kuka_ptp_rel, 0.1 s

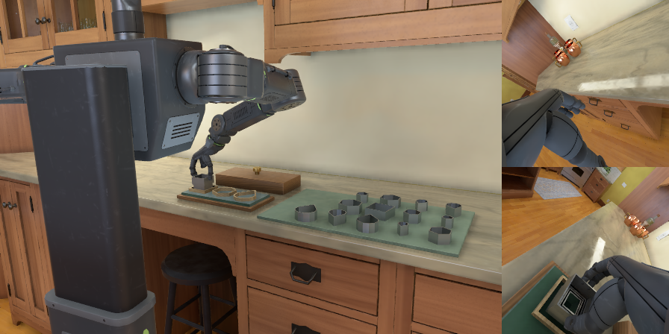R joints 84 8 -111 79 99 -32 -19, 488 121 70, 1 0 -100, 12 99 0, 47, tips 13 8 104, 20 68 105, 6 68 105, -9 36 47, -18 35 43. L joints 90 130 -95 132 57 -63 56, 268 541 200, 0 0 -100, -71 -70 0, 81, tips 13 10 103, 18 -89 104, 3 -90 105, -11 -90 102, -24 -88 86. Torso joints 850. Base. Camera -660 -617 403, 88 42 -22, 43 -90 -3

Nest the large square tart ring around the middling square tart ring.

R: PTP_REL {A1 -0.32, A2 -0.21, A3 -0.42, A4 -0.22, A5 -0.67, A6 0.57, A7 0.82}
R: GRIP(32.6)
